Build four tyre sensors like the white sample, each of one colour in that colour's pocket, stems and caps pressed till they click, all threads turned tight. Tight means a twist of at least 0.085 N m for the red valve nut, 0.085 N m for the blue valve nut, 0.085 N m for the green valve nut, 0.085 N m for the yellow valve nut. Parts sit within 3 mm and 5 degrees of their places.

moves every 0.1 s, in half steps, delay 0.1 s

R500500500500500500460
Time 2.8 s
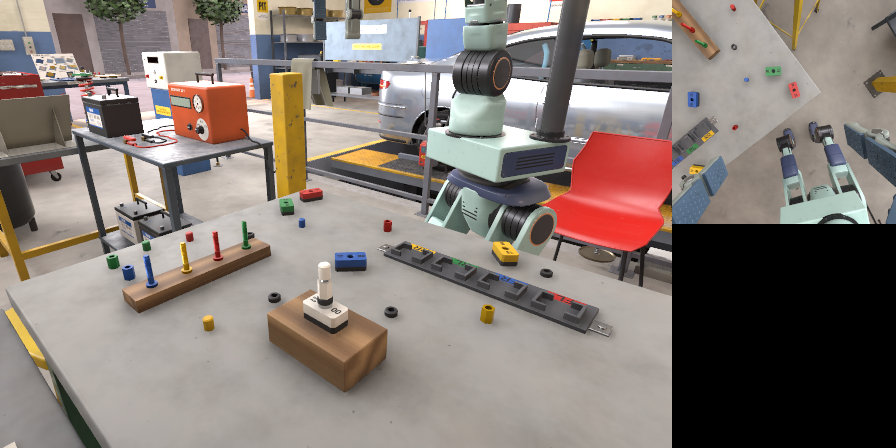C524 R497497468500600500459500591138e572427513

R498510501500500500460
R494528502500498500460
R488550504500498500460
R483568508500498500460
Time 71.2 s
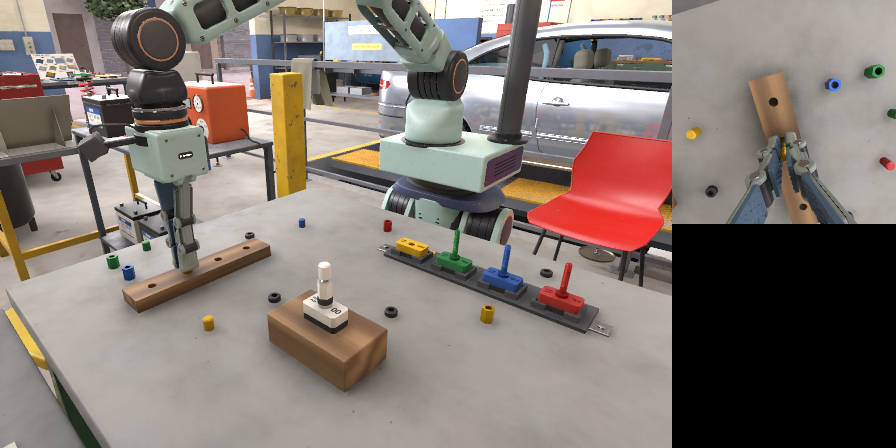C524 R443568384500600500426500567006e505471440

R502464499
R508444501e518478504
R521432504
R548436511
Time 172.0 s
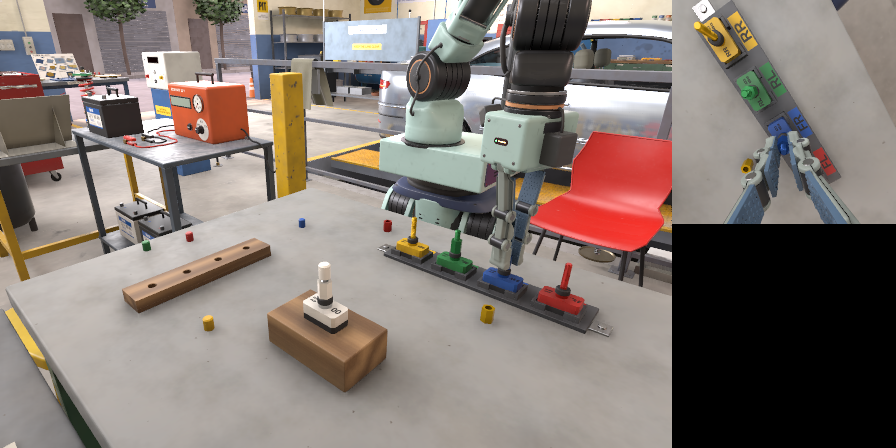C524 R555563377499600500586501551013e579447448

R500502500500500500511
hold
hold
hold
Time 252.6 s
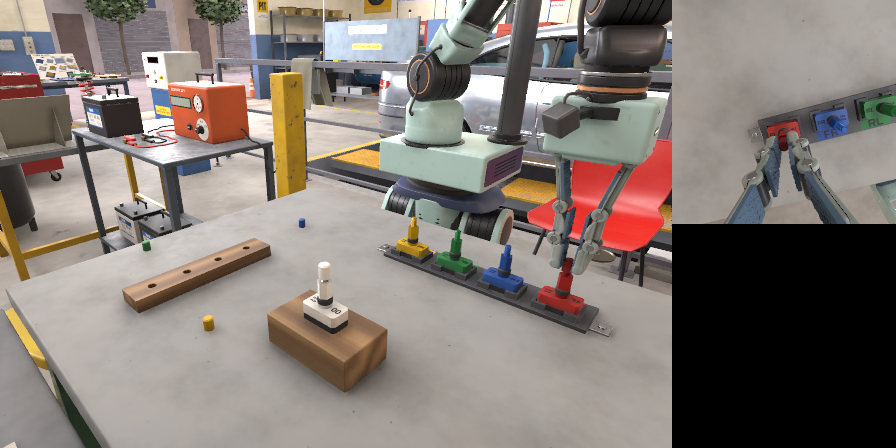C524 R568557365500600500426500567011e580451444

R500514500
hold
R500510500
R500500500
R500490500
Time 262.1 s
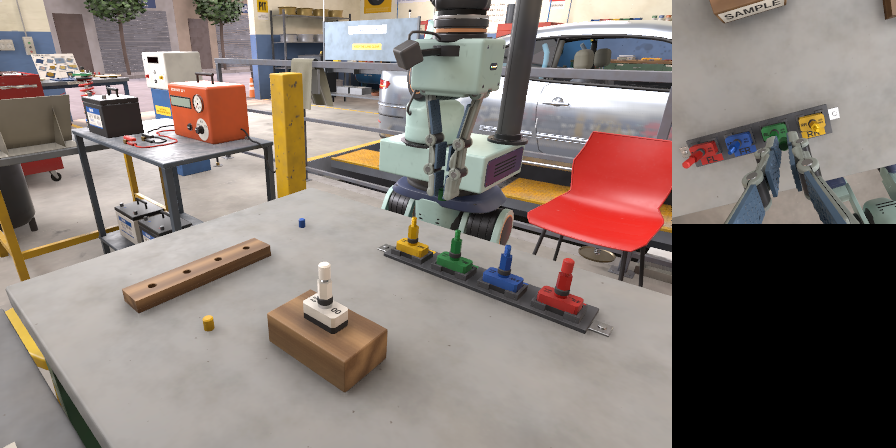C524 R537544390499600500426499567011e564434464

R515540496
R504532499
R500520500
hold
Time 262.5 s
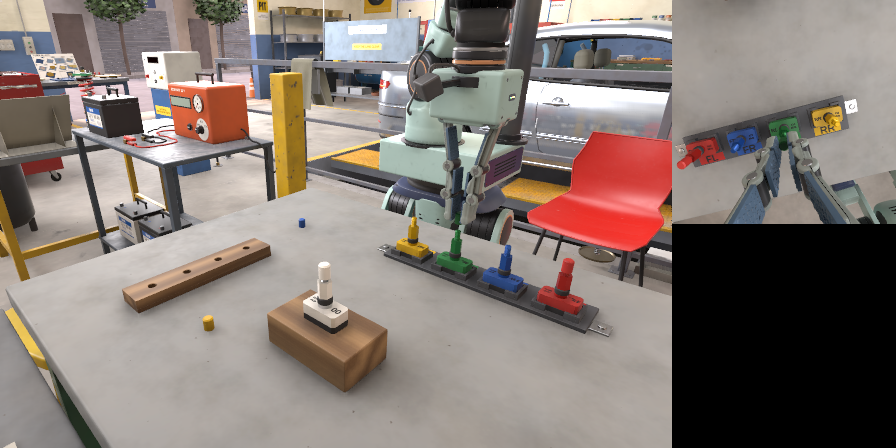C524 R541553390500600500426499567011e566437460

hold
hold
R500502500
R500506500e509502496
R500514500
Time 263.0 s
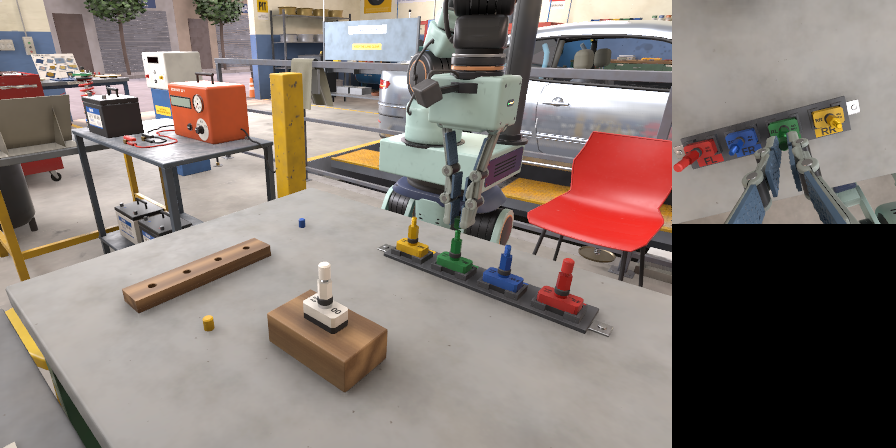C524 R541554390500600500426500567011e566437460

R500520500
R500520500
R500516500
R500512500
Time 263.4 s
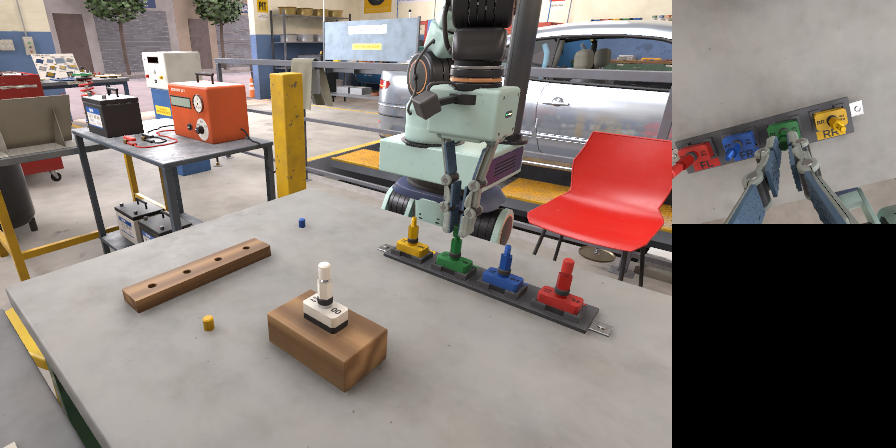C524 R541557390500600500426500567011e567438457

R500514500
hold
hold
R500502500
R500492500
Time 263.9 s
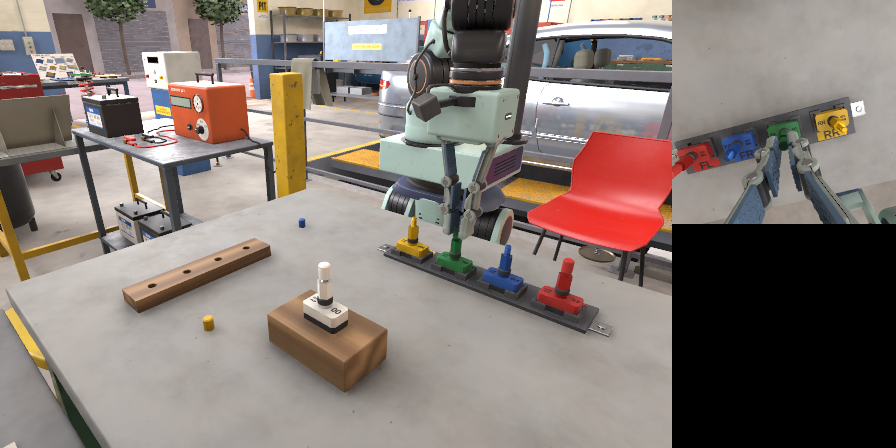C524 R541558390500600500426500567011e567438457

R500490500
hold
R500498500
hold
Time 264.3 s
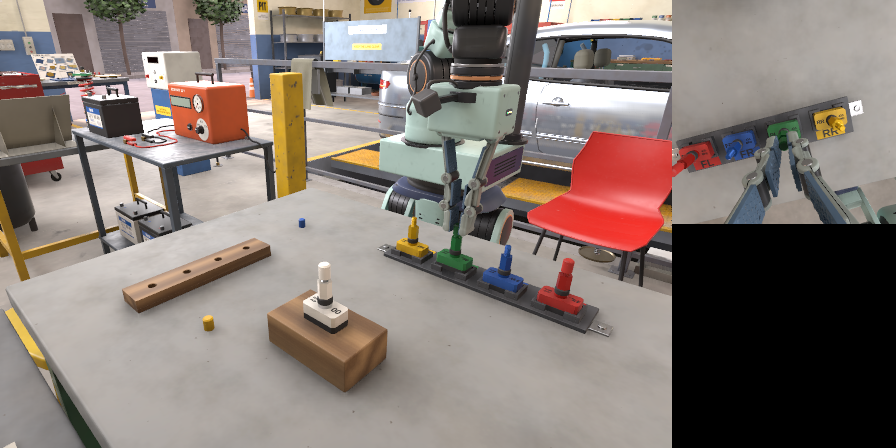C524 R541556390500600500426500567011e567438458

hold
R500504500
R500508500
R500508500
hold
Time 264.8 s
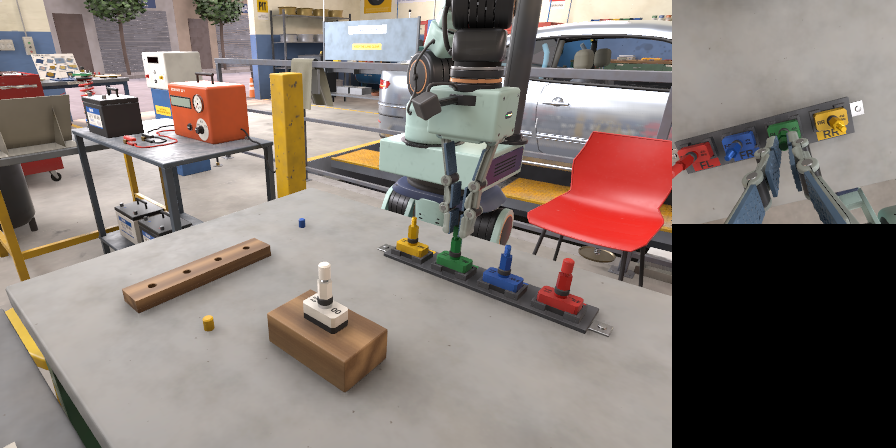C524 R541557390500600500426500567011e567438458

hold
R500500500500500500521
hold
hold
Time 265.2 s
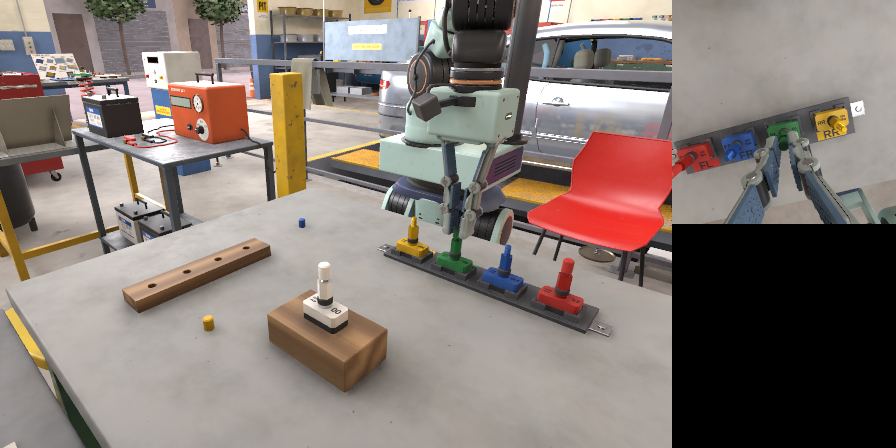C524 R541558390500600500426500567016e567438457

hold
R500498500
R500482500
R497464502
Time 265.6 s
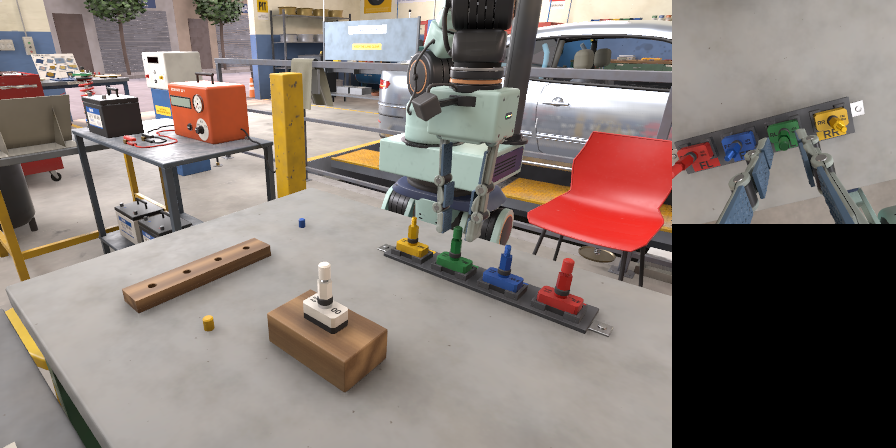C524 R541557390500600500426500567032e567438458

R484450512
R467448525
R442462542
R424482555
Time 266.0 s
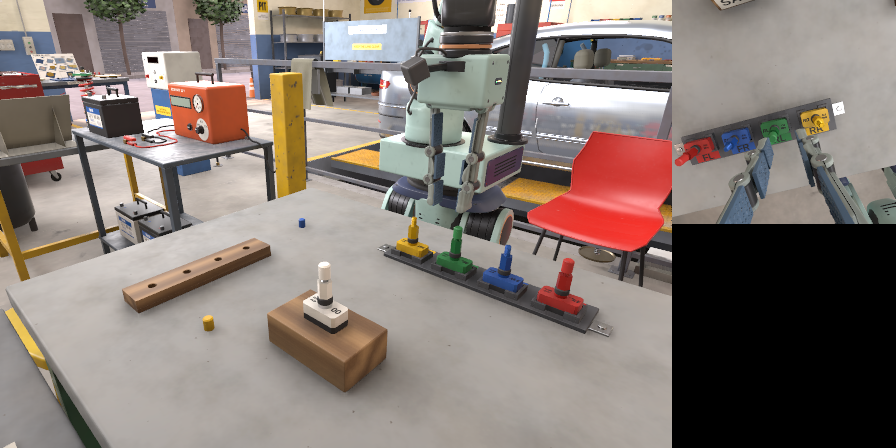C524 R536547394500600500426500567032e564434464

R419498562
R419508562
R421514561
R419516559e484498505
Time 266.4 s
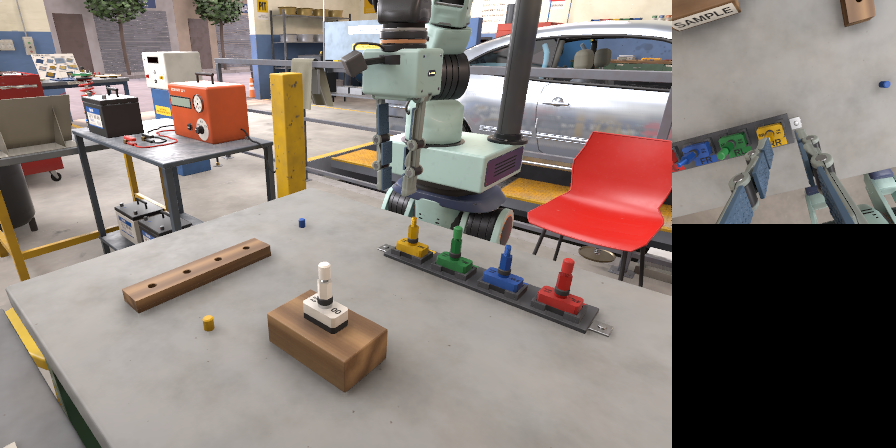C524 R518547407500600500426501567032e557431471

R416518562
R419520562
R418522560
R421526558
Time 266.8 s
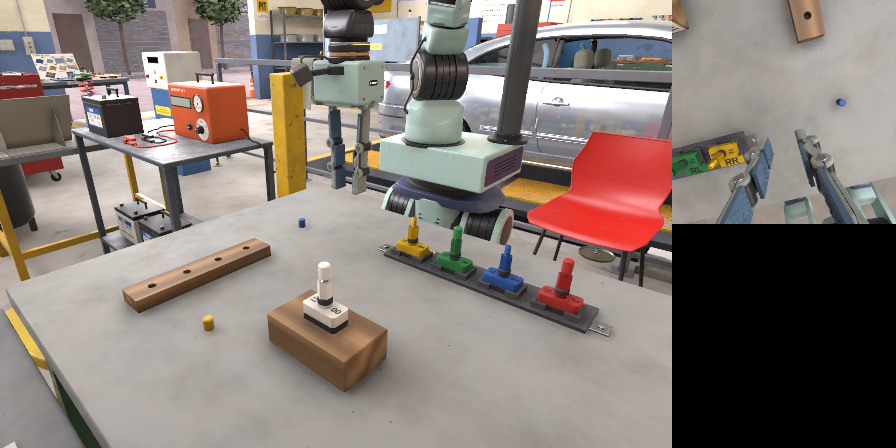C524 R500551420501600500426501567032e552431472

R424534555
R432542552
R446552541
R463556528
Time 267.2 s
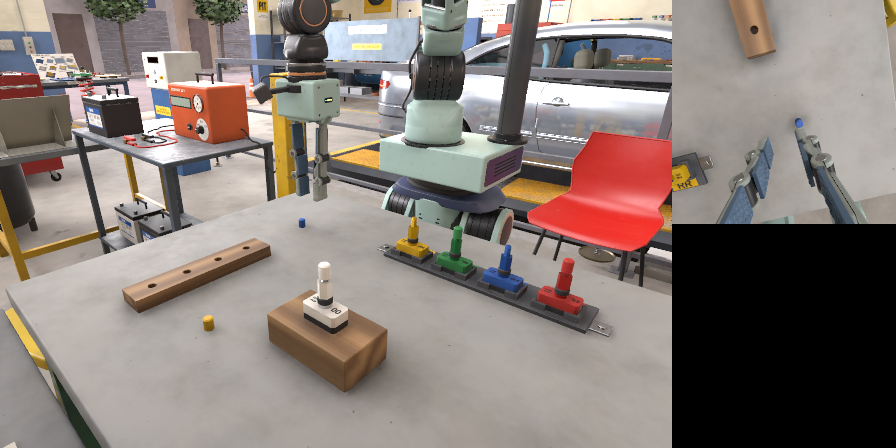C524 R485559432501600500426501567032e544433467

R481556515
R494550505
R499536498
R500524500
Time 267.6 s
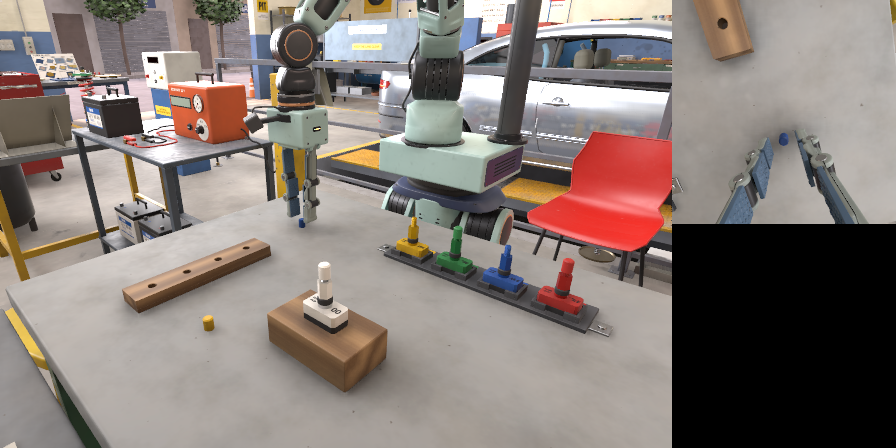C524 R481571435500600500426500567032e538438459

R501512502e502506489
R500504500
hold
hold
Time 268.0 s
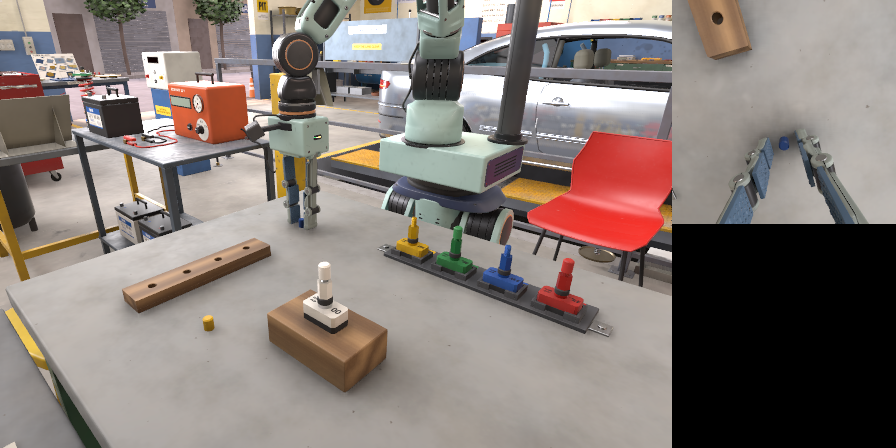C524 R481573435500600500426500567032e537439457

R500500500500500500467
hold
hold
hold
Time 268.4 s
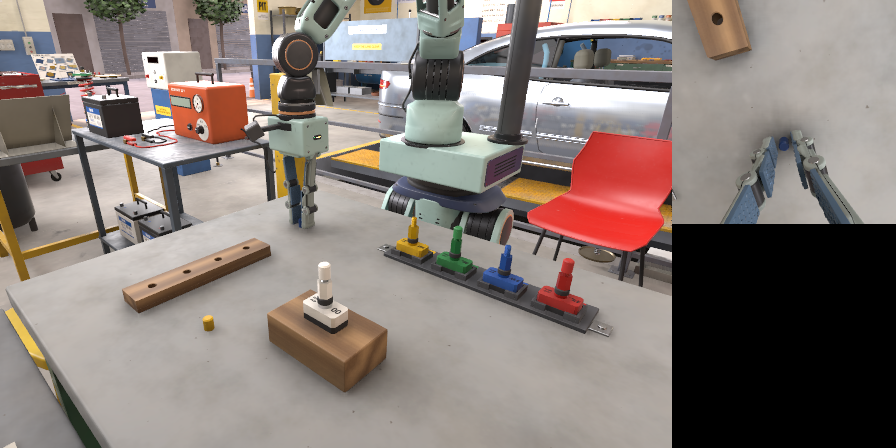C524 R481573435500600500426500567015e537439457

hold
hold
R500498500
R500482500
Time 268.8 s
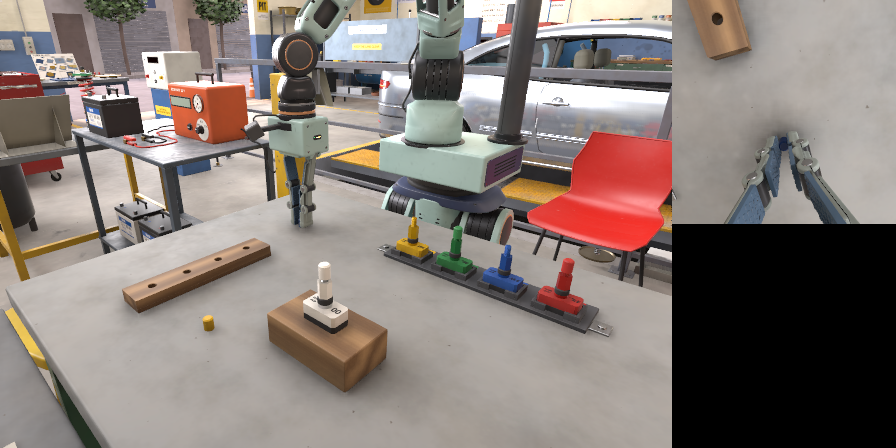C524 R481573435500600500426500567011e537439457

R503462498
R517444487
R533438475
R552442460
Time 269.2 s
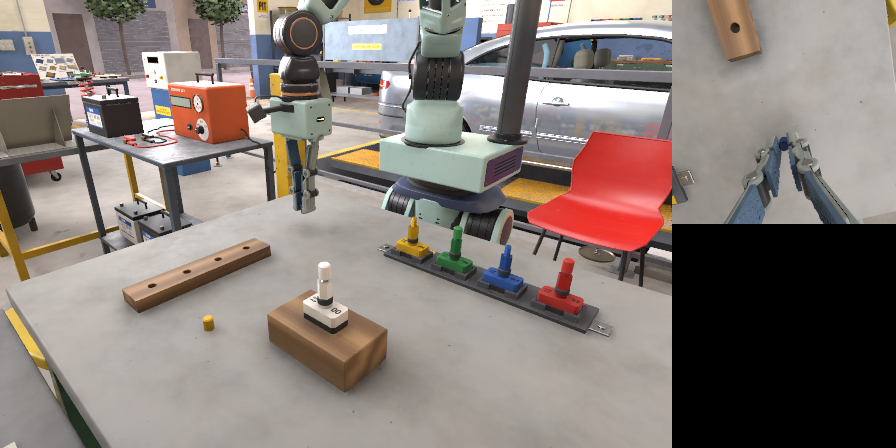C524 R483564433500600500426500567011e541436461

R567448446
R577460439
R583468437
R583474437
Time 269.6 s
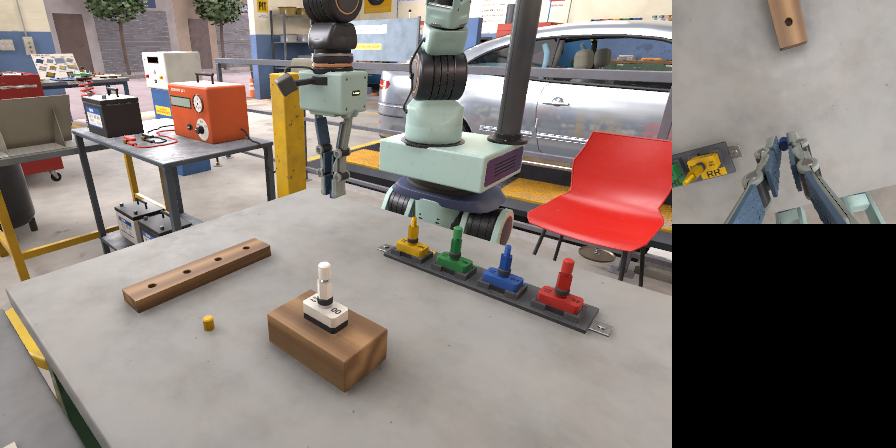C524 R498553421499600500426499567011e550432469

R581478435e532500499
R581480435
R584480436
R583478437
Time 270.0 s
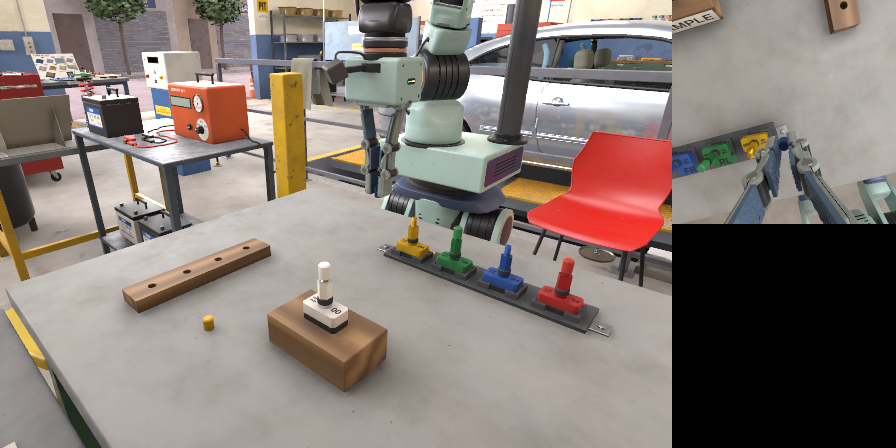C524 R516548407499600501426499568011e557432470

R581480435
R581482435
R583484437
R581488438e535518470
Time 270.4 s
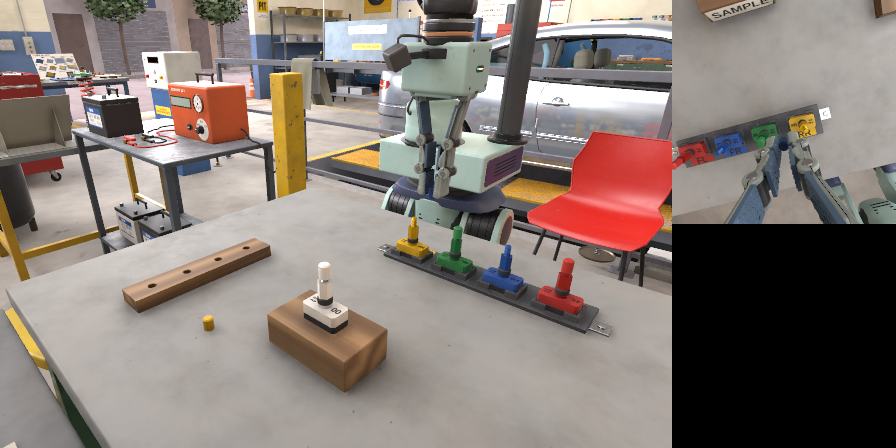C524 R535544393499600501426499568011e562433466

R578496438
R572512443
R559526455
R538538471
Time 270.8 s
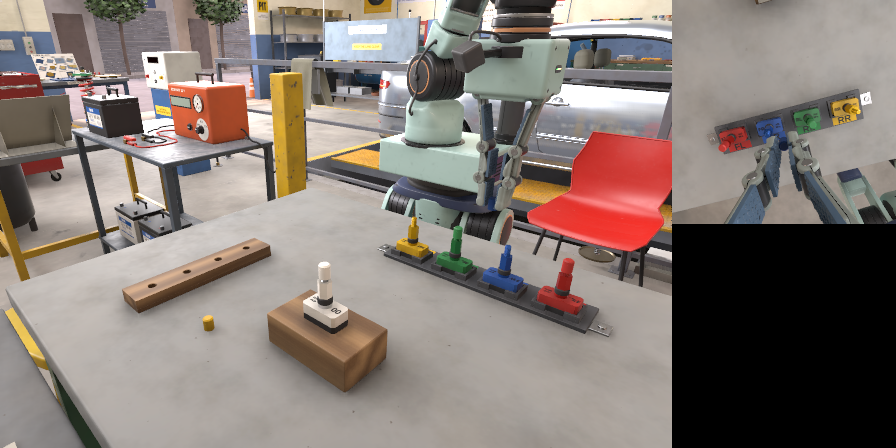C524 R551544380499600501426499567011e570438459

R519542485
R505536494
R500526500
R500514500
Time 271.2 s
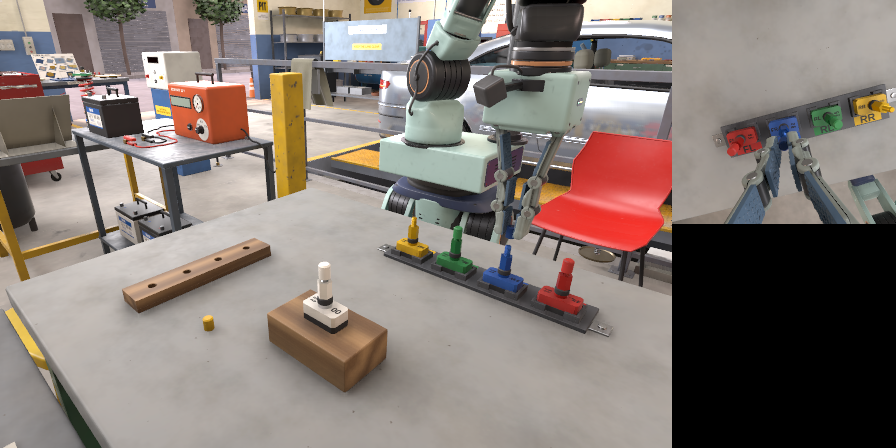C524 R555552377500600500426500567011e573442453

hold
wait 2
R500502500
R500506500
R498514501
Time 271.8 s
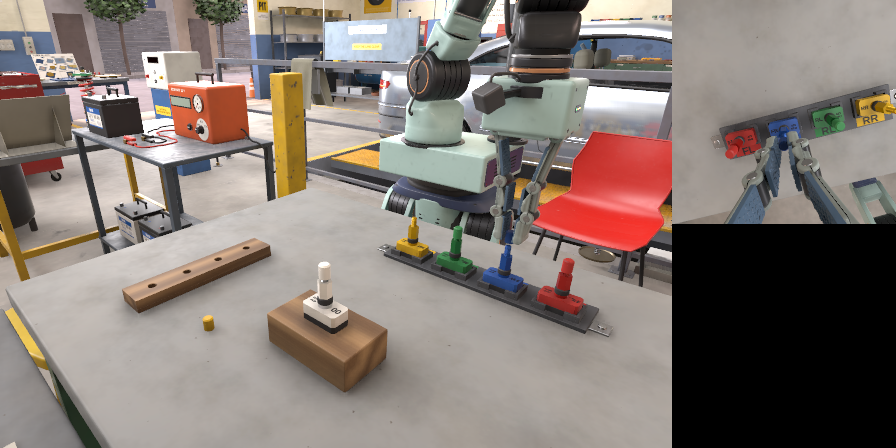C524 R555554377500600500426500567011e573442453

R498520501
R500520500
R500516500
R500510500
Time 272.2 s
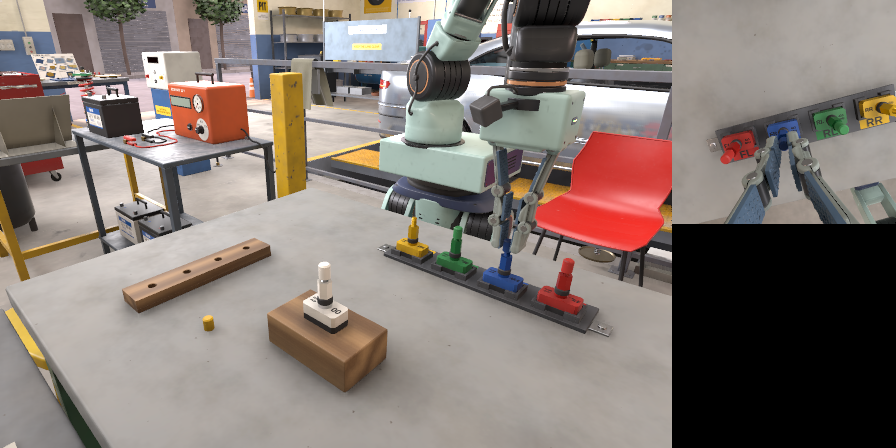C524 R555557377500600500426500567011e573443451

R500514500
hold
R500510500
R500500500
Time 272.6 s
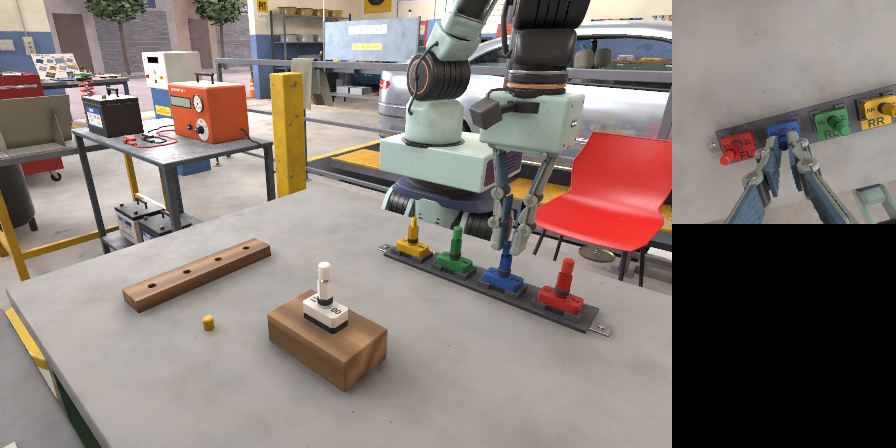C524 R555558377500600500426500567011e573443451

R500490500
hold
R500494500
R500498500
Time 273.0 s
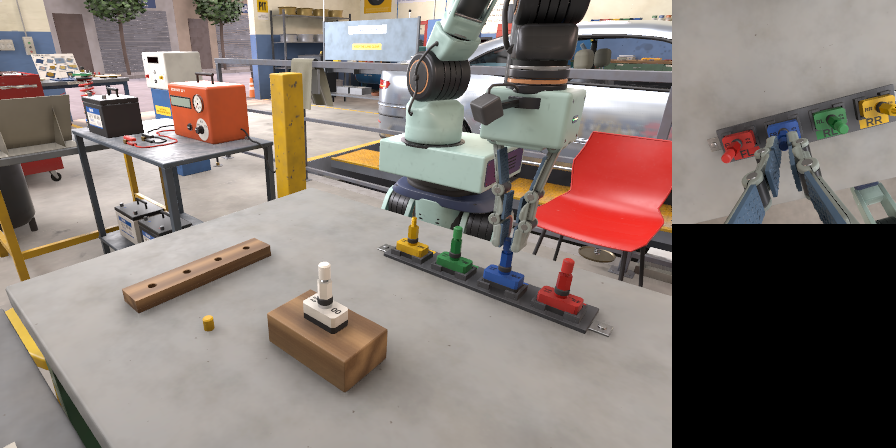C524 R555556377500600500426500567011e573443451

hold
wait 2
R500506500
R500510500
R500508500
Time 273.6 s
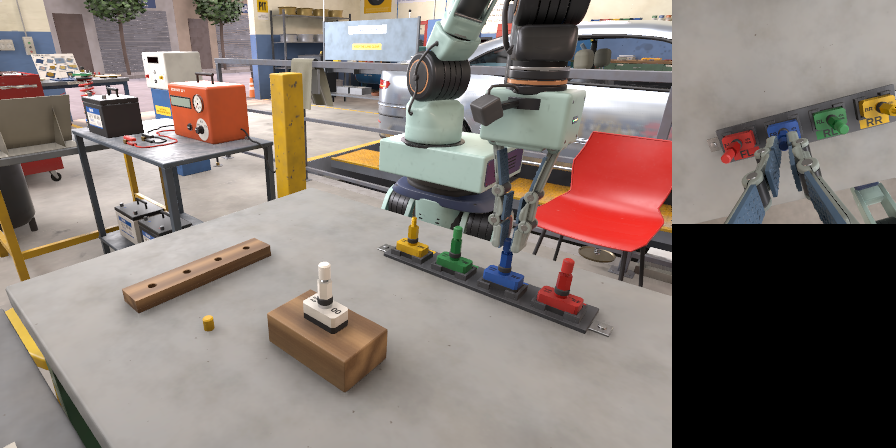C524 R555557377500600500426500567011e573443451

hold
hold
R500500500500500500521
hold
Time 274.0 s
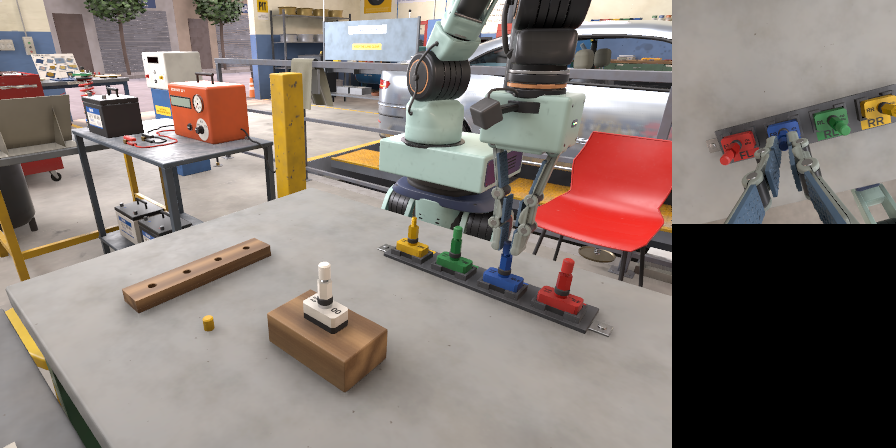C524 R555558377500600500426500567011e573443451

hold
hold
hold
hold
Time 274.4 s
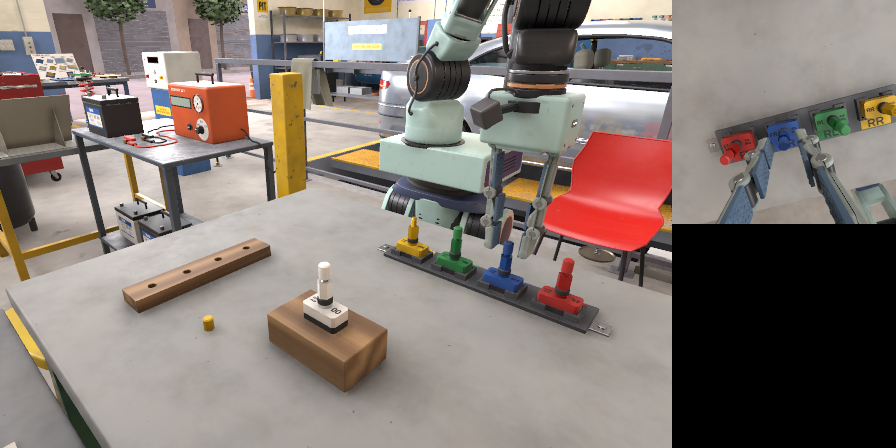C524 R555558377500600500426500567033e573443451

R500492500
R500474500
R493454498
R482438496
R460438493e489492508
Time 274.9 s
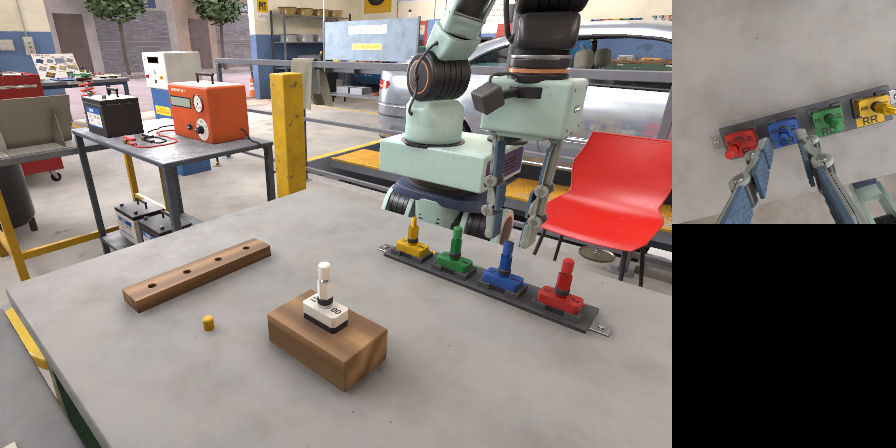C524 R555554377500600500426500567033e572442453

R432448487e481500495
R413466481
R401480480
R400492478
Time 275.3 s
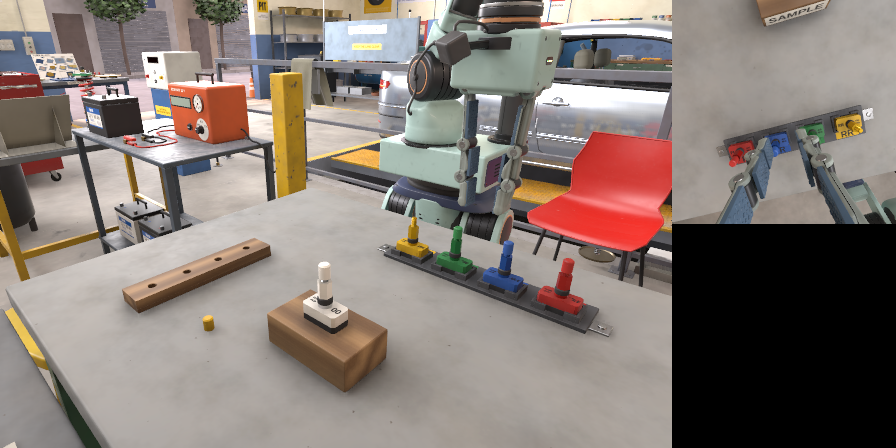C524 R541541374500600500426500567033e567441453

R400502478
R400506478
R401506480
R399506479
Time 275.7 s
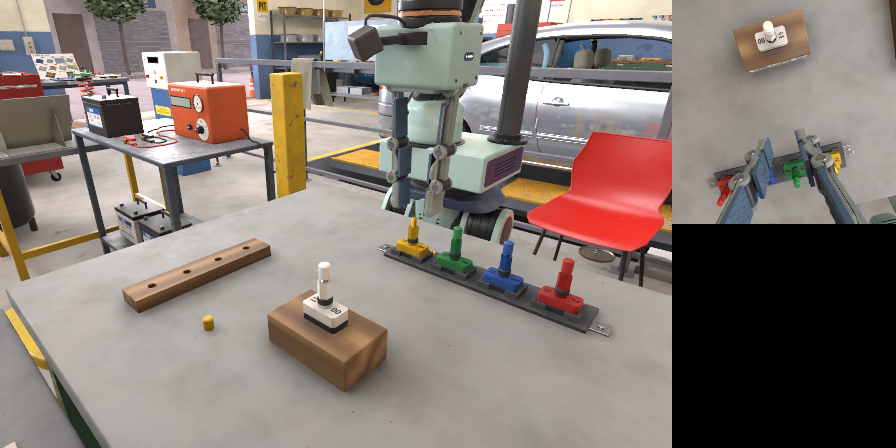C524 R522540370500600500426500567033e558446444

R399508479
R400508478
R401506480
R401508480
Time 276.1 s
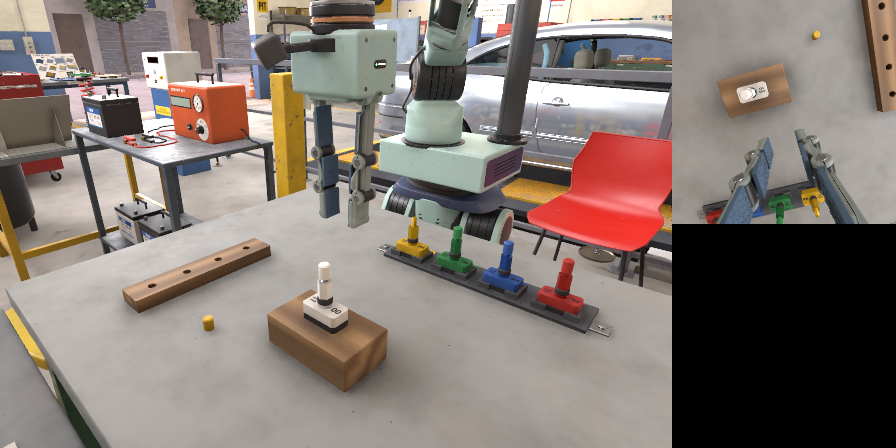C524 R497542365500600501426500567033e546455436

R403514478
R404524480
R407534480
R417548483
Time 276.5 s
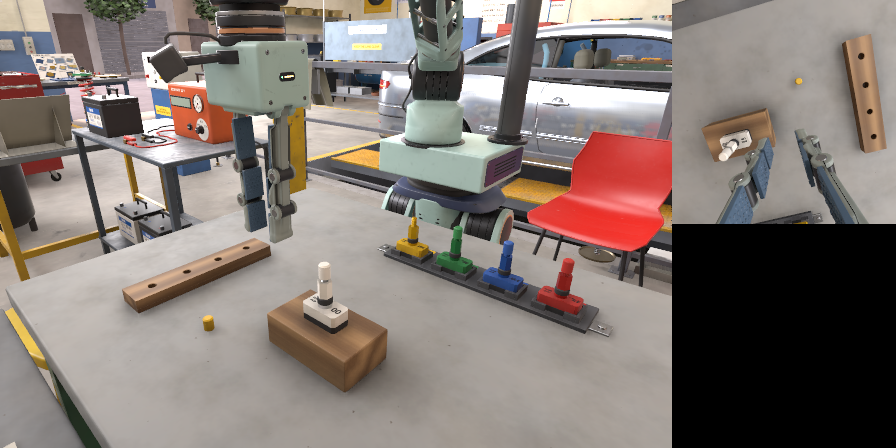C524 R476545361500600501426499567033e530468429

R429566486
R450574488
R470574490
R486564495
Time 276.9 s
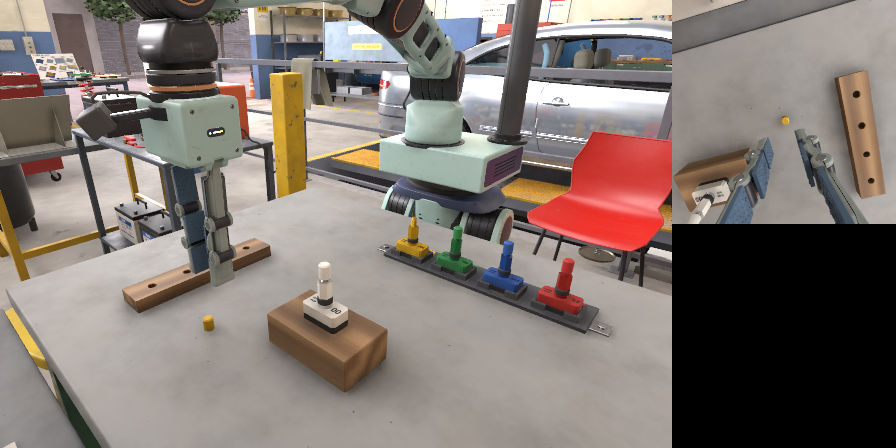C524 R460558358500600501426499567033e515486426

R496556498
R499544498
R499532498e511508494
R500518500
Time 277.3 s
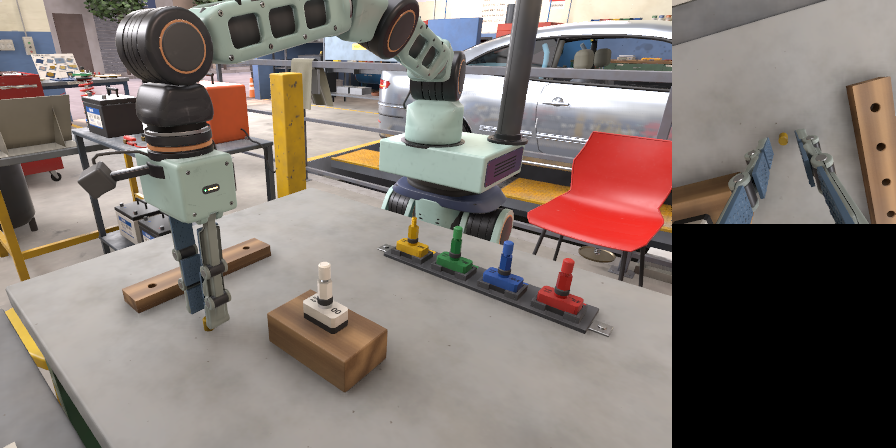C524 R459570357500600501426499567033e514491424

R502508499
hold
hold
hold
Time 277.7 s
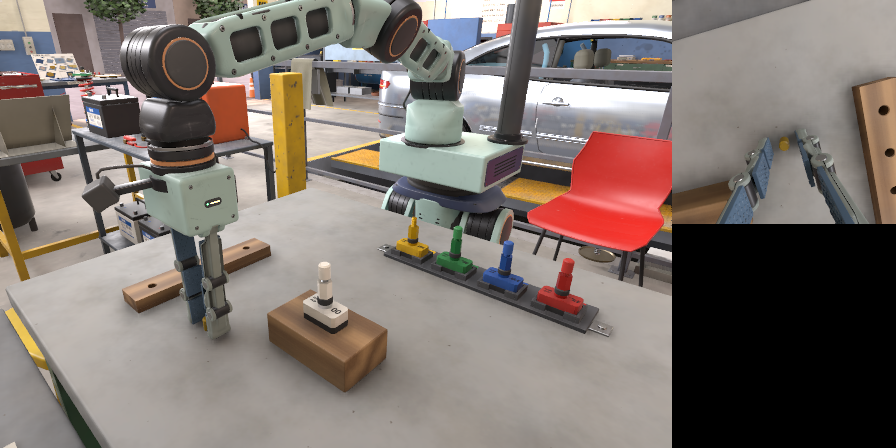C524 R459573357500600500426500567033e515492423

R498498501501500502467
hold
R500500500
hold
hold
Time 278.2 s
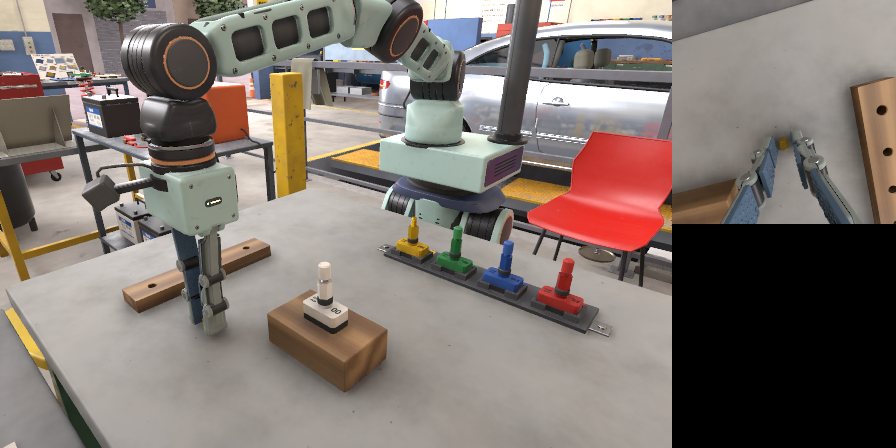C524 R459573357499600501426499567015e515492423

hold
hold
hold
R500490500
